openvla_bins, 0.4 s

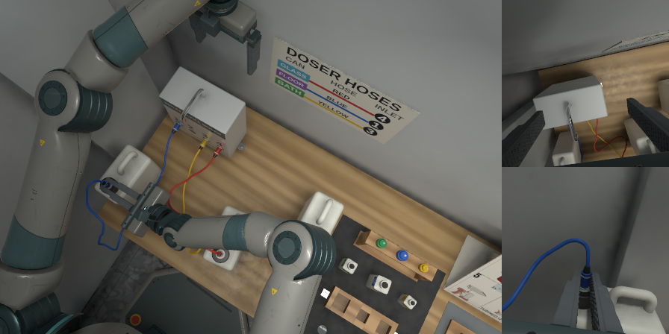R -381 50 993, -83 -41 38, 51 -83 21, 15. L -55 -255 821, 0 24 97, 82 56 -14, 128. Camera 2000, 0 -24 -97

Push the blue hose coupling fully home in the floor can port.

128 128 126 128 128 128 0 128 128 128 128 128 128 255
